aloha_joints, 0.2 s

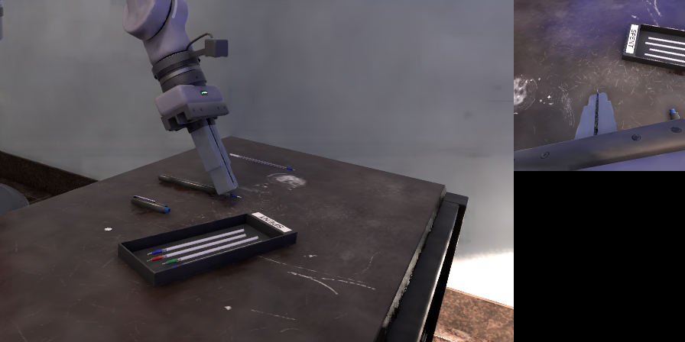R joints -12 91 76 32 -25 -13, 617 79 19, 56 -5 -83, 4 -100 9, 2. Torso joints 7. Camera 932 -522 259, -39 87 -30, 89 44 11
[-0.204, 1.590, 1.318, 0.558, -0.434, -0.224, 0.02, 0.007]

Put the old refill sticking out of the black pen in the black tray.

[-0.208, 1.592, 1.323, 0.558, -0.457, -0.209, 0.05, 0.006]
